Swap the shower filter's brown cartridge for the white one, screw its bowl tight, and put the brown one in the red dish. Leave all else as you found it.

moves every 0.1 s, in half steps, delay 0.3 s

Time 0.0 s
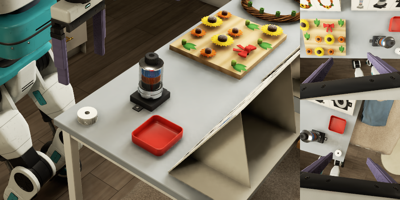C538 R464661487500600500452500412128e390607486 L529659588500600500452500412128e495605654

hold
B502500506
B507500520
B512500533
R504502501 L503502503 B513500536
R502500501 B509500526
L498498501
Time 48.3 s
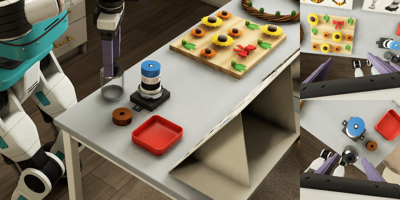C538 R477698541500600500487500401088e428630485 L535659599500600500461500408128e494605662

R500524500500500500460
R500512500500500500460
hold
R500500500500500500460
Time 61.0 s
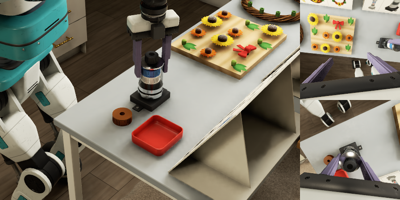C538 R504697537500600500599500516067e439613505 L535659599500600500461500408128e494605662

R500500500499564498500
R499500498499524498500
hold
hold
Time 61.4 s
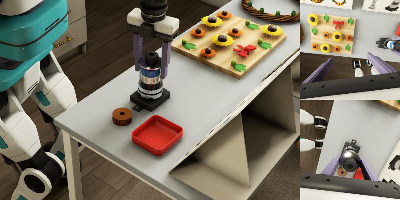C538 R504698537500600500582500443067e438609508 L535659599500600500461500408128e494605662

hold
hold
hold
R501500502500452500500
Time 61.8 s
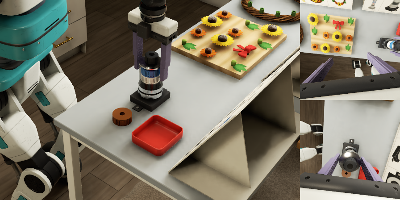C538 R504698537500600500579500439077e438609507 L535659599500600500461500408128e494605662

R501500502500406500500
R500500500498392501500
R499500498498390501500e503516489
R500500500500390500500
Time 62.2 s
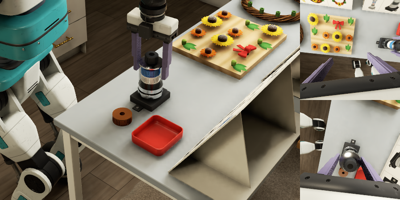C538 R504697537500600500595500470077e438611506 L535659599500600500461500408128e494605662

R500500500500390500500
R499502498500390500500
R500500500500390500500
R500500500500390500500
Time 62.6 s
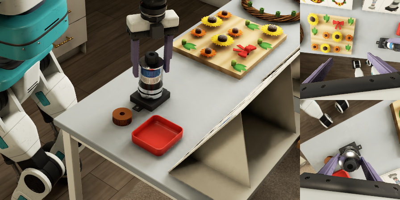C538 R504697537500600500587500550077e439615503 L535659599500600500461500408128e494605662

R500500500500390500500
R500502500500390500500e503514495
R500500500500390500500
R500500500500390500500
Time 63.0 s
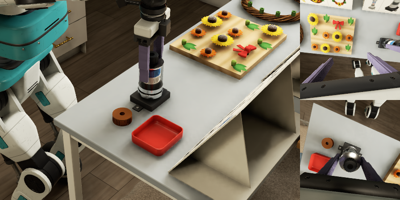C538 R504697537500600500521500598077e439620500 L535659599500600500461500408128e494605662

R500500500500390500500
R500500500500390500500
R500500500500390500500e503512497
R500502500500390500500
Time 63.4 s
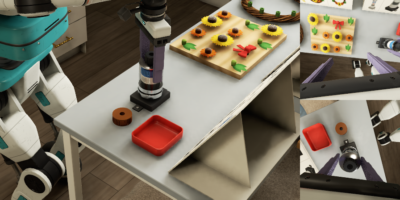C538 R504698537500600500442500581077e440624498 L535659599500600500461500408128e494605662

R501500502500390500500
R500500500500388500500
R500500500500388500500
R500500500500390500500e504510499
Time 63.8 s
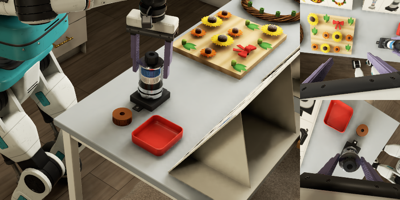C538 R504698537500600500401500512077e440627497 L535659599500600500461500408128e494605662

R500500500498398501500
R500500500498436501500
R500500500500478500500
R500500500
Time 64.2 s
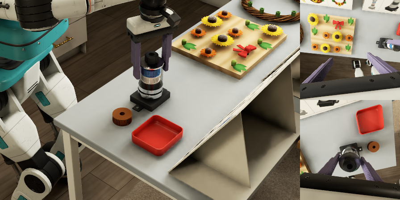C538 R504697537500600500423500436077e441629497 L535659599500600500461500408128e494605662

R500500500500500500460
R500500500500500500460
R500500500500502500460
R500500500500502500460
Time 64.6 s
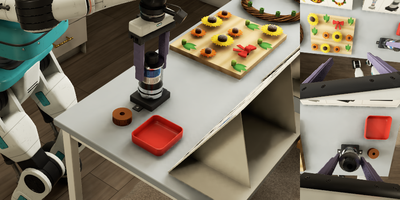C538 R504697537500600500430500428077e441630497 L535659599500600500461500408128e494605662

R500500500500508500490
R500500500500546500490
R500500500500588500490e499486504
R500500500500606500500
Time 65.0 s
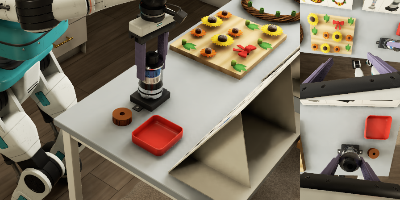C538 R504698537500600500428500430067e441630497 L535659599500600500461500408128e494605662

R500500500500608500500
R500500500500610500500
R500500500500610500500e497484505
R500500500500610500500
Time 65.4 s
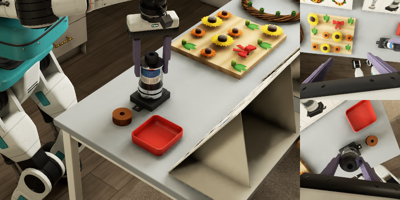C538 R504698537500600500400500496067e440627497 L535659599500600500461500408128e494605662

R500500500500610500500
R500500500500610500500
R498500501500610500500e495480505
R498500501500610500500
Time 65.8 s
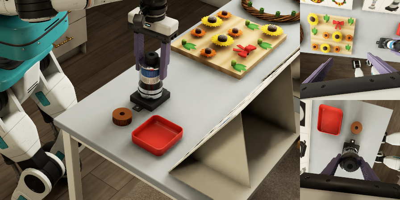C538 R504698537500600500429500571067e440624499 L535659599500600500461500408128e494605662

R500500500500610500500
R500500500500610500500
R500500500500610500500
R500500500500610500500e494476510
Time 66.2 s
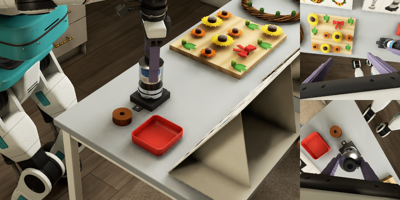C538 R504698537500600500505500600067e440621500 L535659599500600500461500408128e494605662

R500500500500610500500
R500500500500612500500
R500500500500610500500
R500500500500610500500
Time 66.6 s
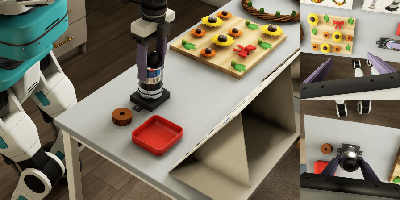C538 R504698537500600500577500564067e439616502 L535659599500600500461500408128e494604662

R500500500500610500500
R500500500500610500500e495474520
R500500500500602500510
R500500500498564501500
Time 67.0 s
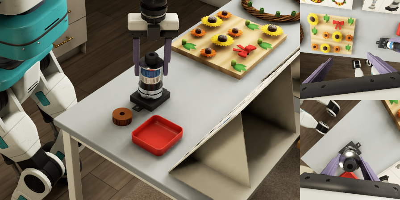C538 R504698537500600500599500486067e439613505 L535659599500600500461500408128e494604662

R500500500498522501500
hold
hold
R500500500500500500500
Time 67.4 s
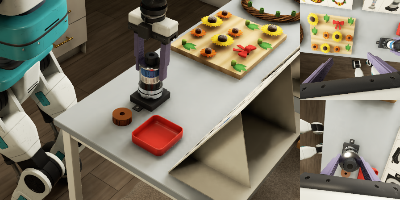C538 R504698537500600500580500441077e439609508 L535659599500600500461500408128e494605662

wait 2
R499500498500454500500
R500500500500410500500
R500500500500394500500
R500500500500392500500
R500500500500392500500
